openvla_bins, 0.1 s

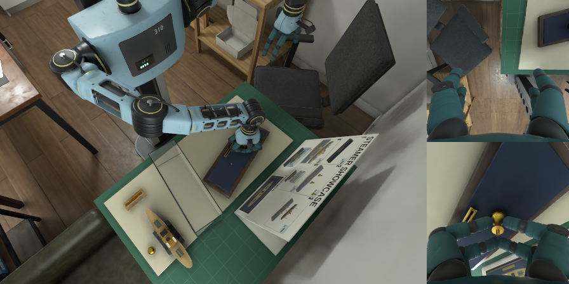R 121 27 909, 1 53 85, 100 -6 3, 12, tips 19 -14 108, 19 14 108, -19 5 108, -19 -5 108. L 241 -344 840, 0 44 90, -72 62 -30, 112, tips 19 66 131, 19 -66 131, -19 -66 131, -19 66 131. Base. Camera 1687, 0 -44 -90

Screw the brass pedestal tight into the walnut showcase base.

125 127 129 128 148 167 0 128 128 128 128 128 128 128 128 128 128 128 128 128 128 128 128 128 128 255 128 128 128 128 128 128 128 128 128 128 128 128 128 128 128
